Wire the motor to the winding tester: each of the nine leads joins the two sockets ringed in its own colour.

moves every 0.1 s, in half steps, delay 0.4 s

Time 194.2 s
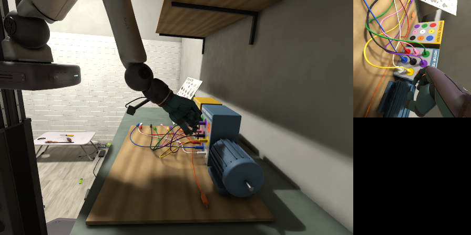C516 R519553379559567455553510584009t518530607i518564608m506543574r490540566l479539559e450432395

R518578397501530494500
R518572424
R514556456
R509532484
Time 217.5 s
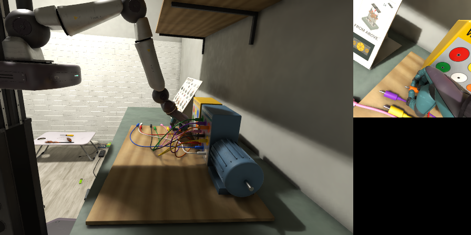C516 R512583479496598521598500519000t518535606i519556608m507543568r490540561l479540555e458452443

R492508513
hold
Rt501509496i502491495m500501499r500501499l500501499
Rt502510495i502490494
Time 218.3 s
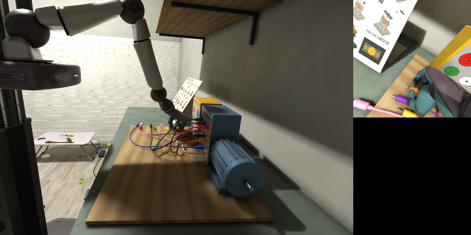C516 R510584485496598521598500519000t517535606i519556608m507545563r490542557l478541551e456452449

hold
hold
hold
Rt502514493i502487492
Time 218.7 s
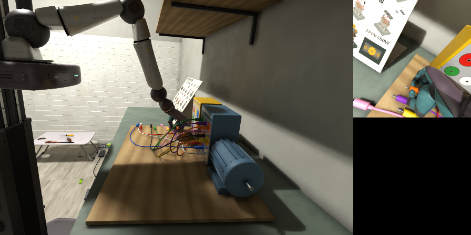C516 R510584485496598521598500519000t517535605i519555608m507545563r490543556l478542551e456452449

R497500500t501506497i501494497
R496502501t500499500i500501500
R496504501t500497500i500502500
Rt500495500i499504499
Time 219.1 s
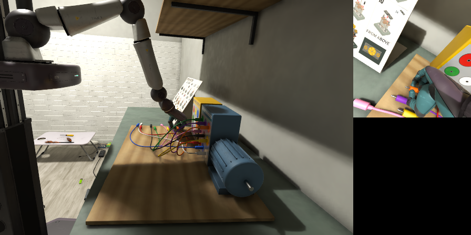C516 R510584485496598521598500519000t517535606i519555608m507545563r490543556l478542551e456452449

Rt500493501i499507499m500499504r500499502l500499501
Rt501492502i499508499m500500506r500498506l501498505
Rt501493502i499504500m500500506r500499505l500499504
Rt501495502m500500506r500499503l501498504
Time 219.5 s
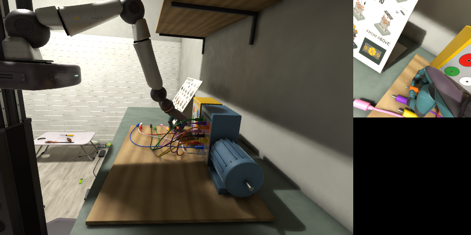C516 R510583485496598521598500519003t517533605i519558608m507545563r490543556l478542551e456452449

R494502499t502496502m500499505r500498503l501498503
R494500499i500499500r500498504l501499503
R496496501m500500502
R496490501t502499501
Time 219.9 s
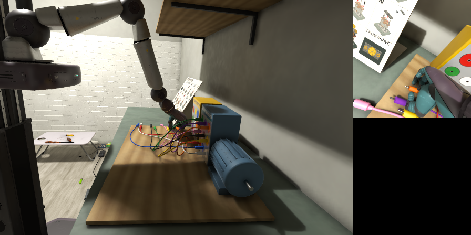C516 R510584485496598521598500519013t516527606i518565608m507544570r490541561l478540555e456452449

R490472502499502498500r500501501l500500501
R481452501t501501500r500501501l500500501
R459444511500504500500t499504499l500500501
R434454521500506500500t499505499
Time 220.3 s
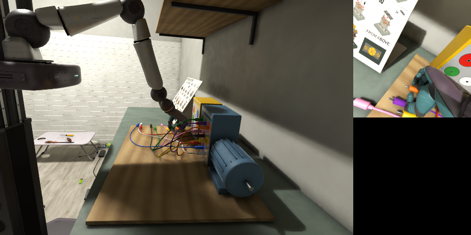C516 R510583485496598521598500519014t518525607i518564608m507544574r490539565l479539558e456452449

R437484525500506500500
R463512516
R491524504
hold
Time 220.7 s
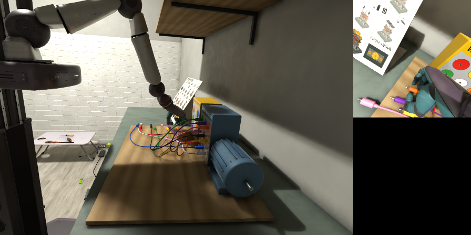C516 R505576487497598521598500517012t518527607i518564608m507544574r490540566l479539559e450443454

hold
hold
hold
hold
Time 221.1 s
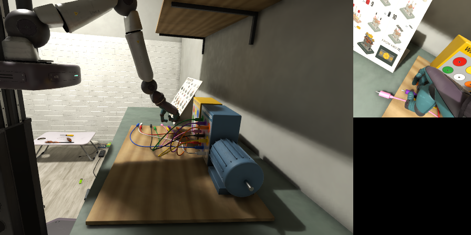C516 R499577490497598520599500515009t518530606i518564608m507544574r490540566l479539559e448444458

hold
R498512490514500502500
R497524482528500505500
R499532481528500505500
R500530490
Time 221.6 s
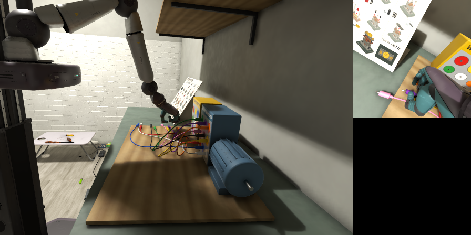C516 R499578490497598521599500515009t518530606i518564608m507544574r490540566l479539559e448445458

R497522500
R497516502
hold
hold
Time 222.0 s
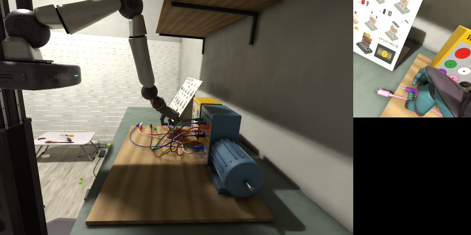C516 R499582488495594533599500515009t518530606i518564608m507544574r490540566l479539559e458451444

R499502496
Rt499499500
Rt498500501
hold
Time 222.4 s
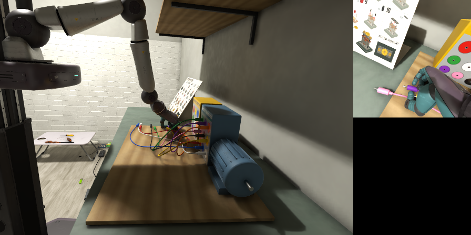C516 R499584489495594534599500515009t518530606i518564608m507544574r490540566l479539559e458453444

hold
hold
Rt498499500
Rt498503500i500497500
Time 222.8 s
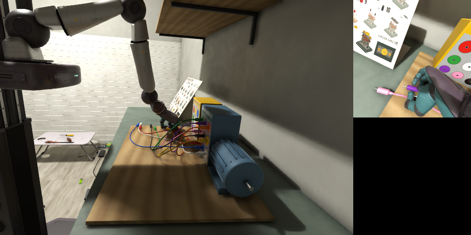C516 R499584489495594534599500515009t518530606i518564608m507544574r490540566l479539559e458453444

Rt499504500i500495500
hold
Rt499504500i500495500
Ri500495500
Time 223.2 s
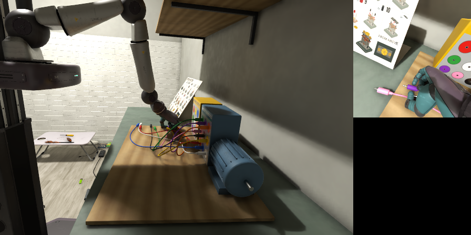C516 R499584489495594534599500515009t518530606i518563608m507544574r490540566l479539559e458453444

Ri500495500
Rt500502499i501497499
Rt501515492i503486491m500500498r500500498l500501499
Rt503526483i506477482m500500497r500500497l501500497
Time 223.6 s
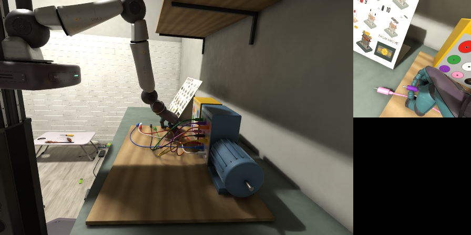C516 R499584488494594534599500515004t518532607i518558608m507544574r490540566l479539559e458453444

Rt503530478i506475478m500500497
Ri506475479m500500497r500500497l501500497
Rt503529479m500500497r500500497
Rm500500497l500500498
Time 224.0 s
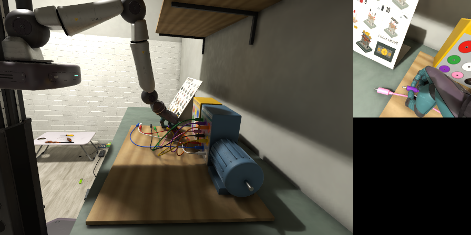C516 R499584488495594534599500515001t519534606i519555607m507544573r490540565l479539559e459453444

Rm500500497r500500497l500500498
Rt503529478i507473478m500500497l500500498
R499496498
R498488497m500500497r499501498l500501498
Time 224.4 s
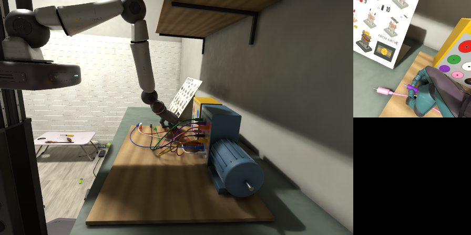C516 R499584488495594534599500515000t519536606i519555607m507544569r491540561l479539555e459453444

R497472495500506500500
R493452490500514500500t503525482i506475481m500500497r500501498l500501498
R491446487498530501500t502521486i505478485m500500497r500501497l500501498
R492448481498546501500t501517490i504482489
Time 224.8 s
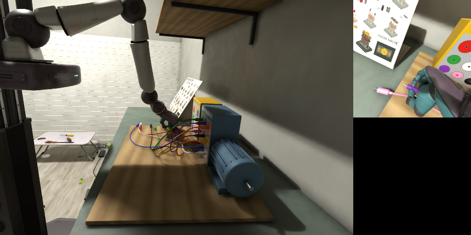C516 R499584488495594534599500515000t519537606i519556608m507544565r490540558l479540553e458452444

R496462473497560502500t501516491i504483490m500501499r500501499l500501499
R502472467497566502500t501519488i504481487r499502500l500501500
R505484465498568504500t502523485i505478484m500501501
R506492464498568504500t503526482i506476481
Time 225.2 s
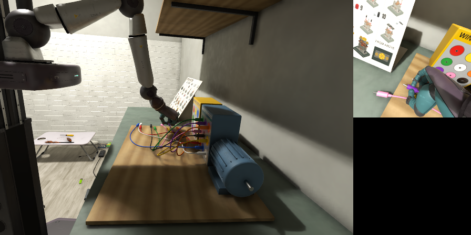C516 R498577487498594534600501504000t519536606i519556608m507544562r490541556l478541551e452444450

R507496468498560501500t503528479i506474478e409526617
R506500474498552501500t504530476i507472475e394548628
R509498484500542500500e427538585
R512498486500544500500e490514517
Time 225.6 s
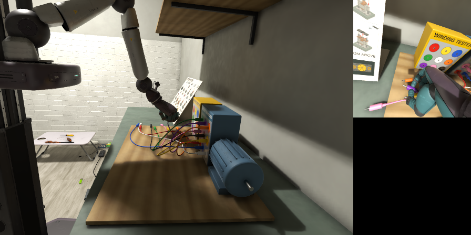C516 R500573480510595530592503460000t519536607i519555609m507545562r490543555l478542550e440441467

R515502480501554502500t504528478i507473477
R514508471501564504500t503524482i506475481m500500499r500501499
R515510473501568504500t502520486i505479485m500501498r500501498l500501499
R518510477501568504500t501517489i504482488
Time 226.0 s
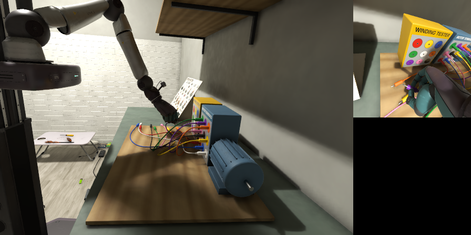C516 R501572477517595527578503438000t519537607i519556609m507545562r490543555l478542550e428446481

R523510481501566504500t501515491i504484490m499500500r500500499
R532510483501566504500m500499501r500500501l501499501e549546469
R539512485502566503500t501517489i504483488m500499502e546558475
R542512490502556503500
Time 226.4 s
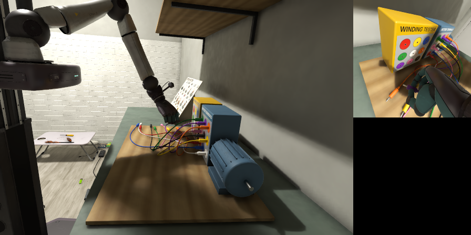C516 R506574473526595518545504411000t519536607i518556609m507546560r490544554l478543550e439446471

R541512493501536502500t502520487i505481486
R534508496501516502500
Rt501517490i504483489
R506498498502502499500t501516491i503484490
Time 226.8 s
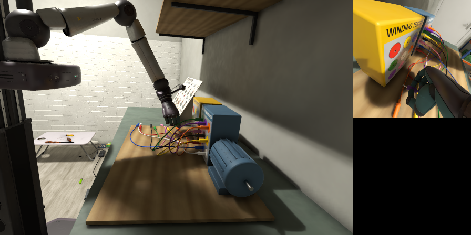C516 R511576470528596508511506401000t519536607i519555609m507545562r490544555l478542550e448455466

hold
hold
hold
hold
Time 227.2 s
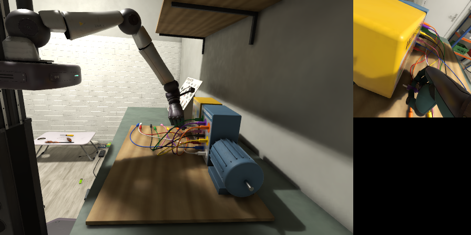C516 R517577470528596506499506400000t519536607i519555609m507545562r490544555l478542550e451460464

hold
R502498499500500497500
R506498498501500494500
R509496499501500494500
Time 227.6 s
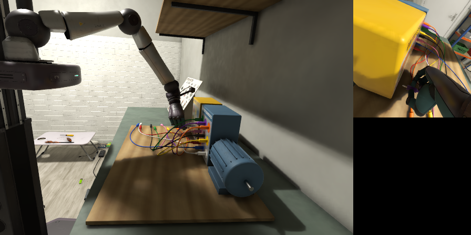C516 R517577469528596506499506400000t518536607i519555609m507545562r490544555l478542550e451460464

R509496499501500494500
R509496499
R509498499
R509498499
R509498499
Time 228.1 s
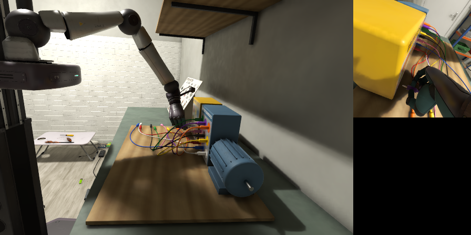C516 R519577470531595506499507400000t518536607i519555609m507545562r490544555l478542550e451460465

R509498499
R509498499
hold
R504496499t503517489i503483489
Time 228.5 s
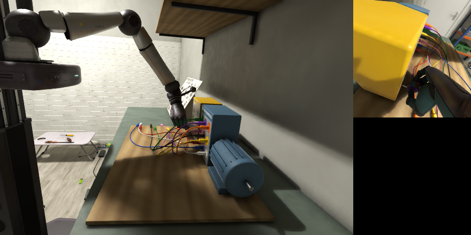C516 R521577470532595506499507400000t518536607i519555609m507545562r490544555l478542550e451461464

Rt503520487i503481486
Rt504523484i505478483
Rt504526481i506476481
R503498498t505529477i507473477
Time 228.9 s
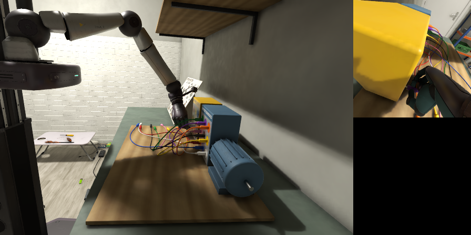C516 R522577470532595506499507400000t518536607i519556609m507545562r490544555l478542550e451462464

R506498498t505530476i507473476
R510498498i507472475
R515498497
R517498496
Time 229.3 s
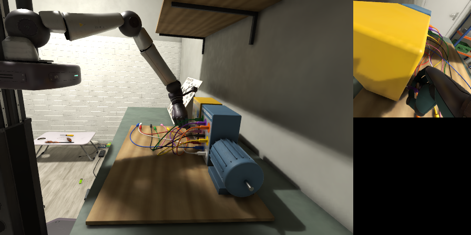C516 R522577470532595506499507400000t518536607i519555609m507545562r490544555l478542550e451462464

R518496497
R520496498
R519496496
hold
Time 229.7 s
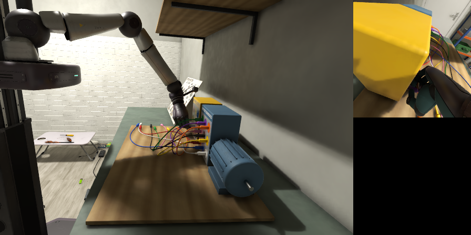C516 R523577470532595506499507400000t518537606i519556609m507545562r490544555l478542550e452463464

hold
R513496498t507528478
R514496500
hold
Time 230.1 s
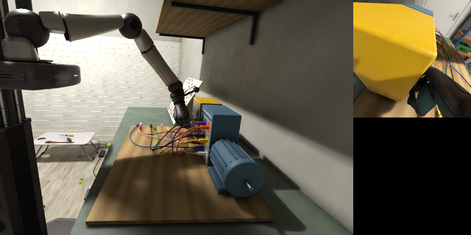C516 R524577470532595506499507400000t515538606i518557609m507545562r490544555l478542550e452464463

R514496500
hold
hold
hold
R503498498t504516490i504482489
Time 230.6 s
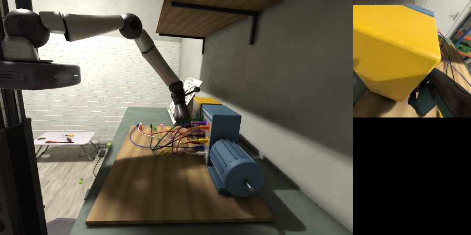C516 R525577470532595506499507400000t515538606i518557609m507545562r490544555l478542550e453465463

R502498499t499500500i500499500
R499498498t500498500i500502500
R497498500t500496500i500504500
R494494499t501493500i499508499m500499503r500499502l500499501
R487486499t503492500i499507498m500499506r500498506l501498505
R472472502500496500500t502496500i499504499r500498504l500498504e484464511
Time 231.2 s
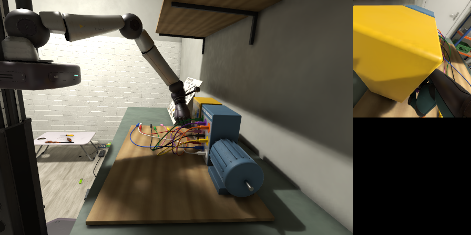C516 R525577470532595506499507400000t514536606i518558609m507545562r490544555l478542550e453464463

R457462508500490500500i500500499m500500506r500498506l501498506
R447464518497474500500t501501500m500500506r500499505
R444470524497456500500r500499505l501500504
R448480527497444500500i500499500m500500503r500500502l500500502
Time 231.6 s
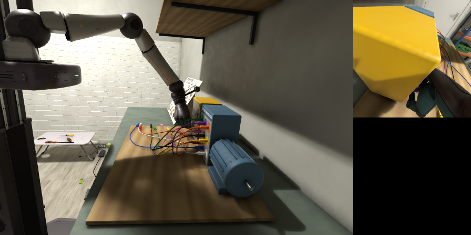C516 R523575471532595507500507400011t516529606i517566608m507544567r490542560l478540554e452461463

R455486526499438498500r500500502
R459492526499438498500l500500501e455460529
R464494525499438498500
R465496527499438498500
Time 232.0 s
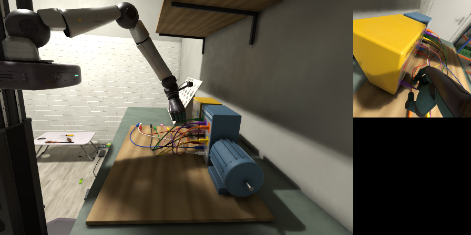C516 R515570474531595511518506402010t517529606i518565607m507544573r490540565l479539558e445450467

R468496524499440498500m500500501
R470498521499446498500
R475498517500454497500
R479500515499460498500e452512546
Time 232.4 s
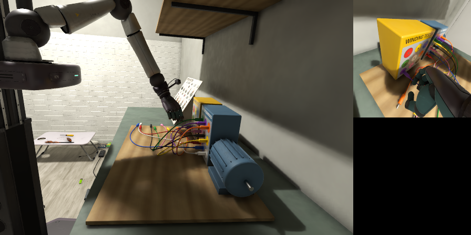C516 R508569480525594521553505416010t517530606i518564608m507544574r490540566l478539560e437443472

R480502514499462498500e485502513
R480502514499462498500e529484465
R480502514502460499500
R479500519502454499500
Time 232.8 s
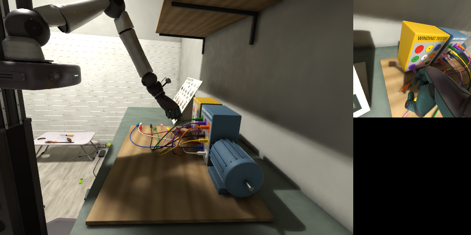C516 R503569484518594528580503440009t517530606i518564608m507544574r490540566l478539560e427443480

R477500526502446499500
R473502531500440497500
R471504532502436496500
R470506533502436496500
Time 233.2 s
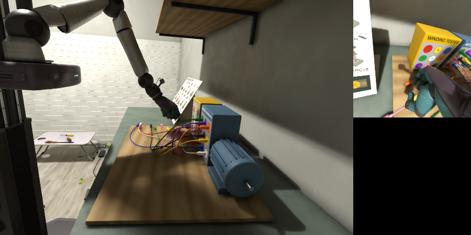C516 R500570487511594531592503460009t517530606i518564608m507544574r490540566l478539560e434440472

R468508534503436498500
R467516540502436499500
R465526544502438499500
R471534539502454499500
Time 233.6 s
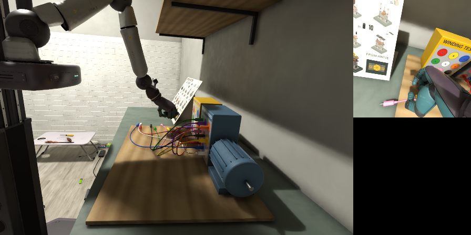C516 R494571493500594533600501497010t517530606i518564608m507544574r490540566l478539560e446439457

R481538528502474499500
R491530516
hold
hold
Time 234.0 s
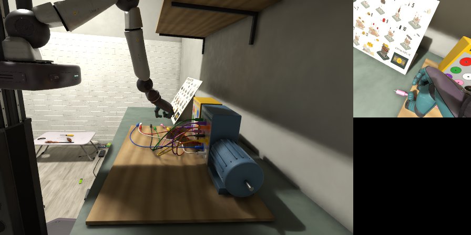C516 R489574500490594532596501529010t517530606i518564608m507544574r490540566l478539560e454444446

R499500498
hold
hold
hold
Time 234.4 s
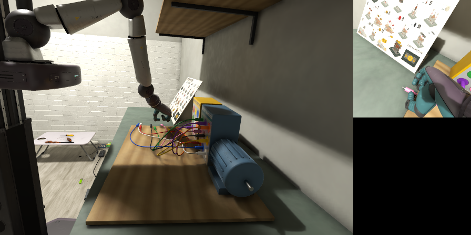C516 R487579503487594532593500536009t517530606i518564608m507544574r490540566l478539560e456448446

R502510499500498500500
R504522499502496499500
R504532499
R503534498
R500526497
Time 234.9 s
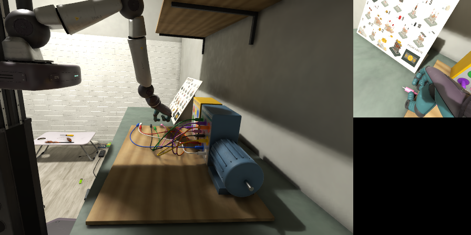C516 R488579503487594532593500536009t517530606i518564608m507544574r490540566l478539560e456449446

R499516498
hold
R498502497
hold
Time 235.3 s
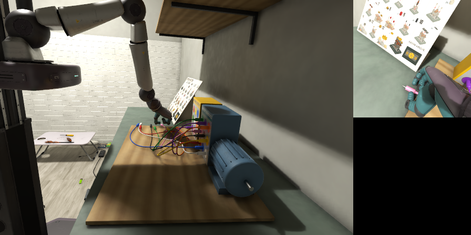C516 R489585503487594532593500538009t517530606i518564608m507544574r490540566l478539560e459455446

Rt499500501
hold
hold
Rt499505500i501495500
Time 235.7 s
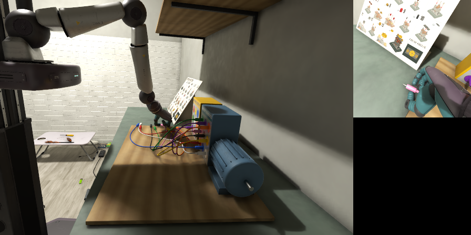C516 R489586503487594532593500538009t518530606i518564608m507544574r490540566l478539560e459456446

hold
hold
R499500498i500495500
Ri500495500
Rt499498500i499500500
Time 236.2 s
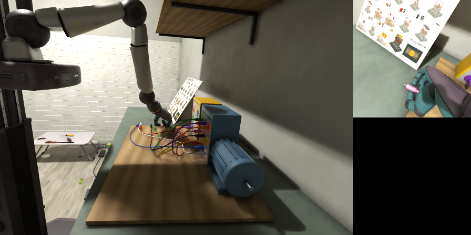C516 R488586503487594532593500538006t519532607i518562608m507544574r490540566l478539560e459456446

Rt500509494i502491494m500500498r500500498l501500499
Rt502520486i504482486m500500497r500500497l501500497
Rt503527480i506476480
Rm500500497r500500497l501500497
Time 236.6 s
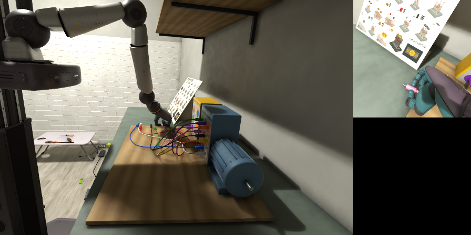C516 R488586503487594532593500538001t518534607i518557608m507544574r490540566l478539560e459456446

Rt504528479i507474479m500500497r500500497l501500498
Rm500500497l501500498
Rt503526480i506474480m500500497r500500497l500500498
Rt503521484i506477483m500500497l500500498
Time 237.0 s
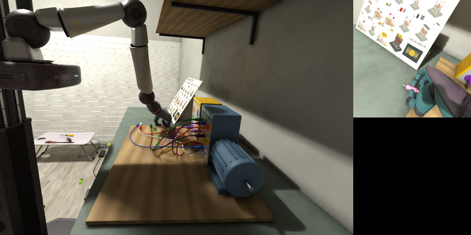C516 R488586503487594532593500538000t518536606i519557607m507544572r490540563l479539557e459456446

R499494498t502518488i505480486m500500497r500501497l500500498
R499490498t501514491i503484489m500500497r500501497l500501498
R497476492500500500500t501512493i503486491m500500497l500501498
R496458481500502500500m500500497r500501498
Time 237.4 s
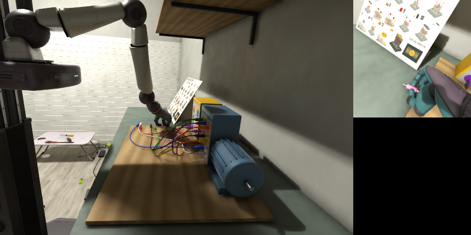C516 R488586503487594532593500538000t518537606i518557608m507544567r490540560l479539554e459456446

R500446461500514503500
R506448445497534507500m500501499r499501499l500501499
R511462439495550511500
R512474440495558513500t501514492i503485490r499502499
